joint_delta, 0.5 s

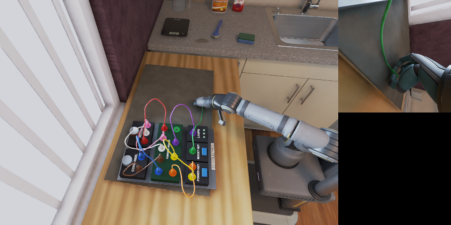R joints 97 -39 76 111 15 36 -19, 476 -106 913, -11 -58 -81, 98 -19 0, 0, tips 13 30 89, 18 49 91, 6 37 59. Torso joints 358. Base. Camera 548 506 1623, 9 -61 -79, -99 -14 -1

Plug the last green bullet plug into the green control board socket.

R495503478464498541488500t502504499i498495498m500500496 B500500500
